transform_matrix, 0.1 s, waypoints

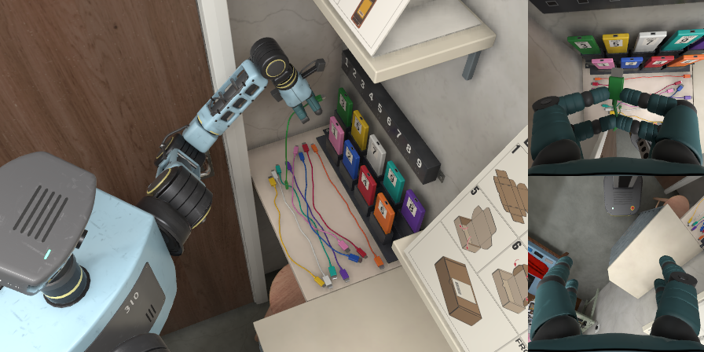R 330 -82 565, 0 0 -100, 0 100 0, 112, tips 19 -66 131, 19 66 131, -19 66 131, -19 -66 131. L 108 691 306, 26 37 -89, 74 -67 -6, 9, tips 19 11 107, 19 -14 110, -19 -5 105, -19 5 105. Base. Camera 502 -124 1240, -34 50 -80, 87 49 -6
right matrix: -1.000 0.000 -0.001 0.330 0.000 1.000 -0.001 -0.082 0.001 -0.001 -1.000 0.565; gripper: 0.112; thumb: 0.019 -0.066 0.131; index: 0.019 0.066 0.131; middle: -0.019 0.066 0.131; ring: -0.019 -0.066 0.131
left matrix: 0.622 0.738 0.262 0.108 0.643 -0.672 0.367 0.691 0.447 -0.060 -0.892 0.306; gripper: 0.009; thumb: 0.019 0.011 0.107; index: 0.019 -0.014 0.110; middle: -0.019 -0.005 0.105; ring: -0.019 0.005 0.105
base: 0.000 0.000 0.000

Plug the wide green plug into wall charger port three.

right matrix: -1.000 0.000 -0.001 0.330 0.000 1.000 -0.001 -0.081 0.001 -0.001 -1.000 0.565
left matrix: 0.675 0.729 0.111 0.146 0.707 -0.683 0.185 0.736 0.211 -0.047 -0.976 0.291; gripper: 0.000; thumb: 0.019 -0.001 0.098; index: 0.019 0.008 0.091; middle: -0.019 0.006 0.094; ring: -0.019 -0.006 0.095
